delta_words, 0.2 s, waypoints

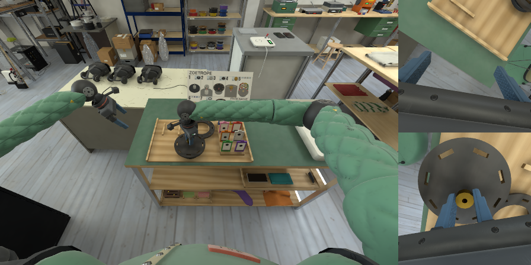R -49 642 512, 0 100 0, -52 0 85, 29. L -382 550 581, 41 90 16, 37 0 -93, 110. Base. Head 0 48. Camera 743, 0 75 66, 100 0 0

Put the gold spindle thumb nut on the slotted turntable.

R down 6 close 29 L right 0 E500500
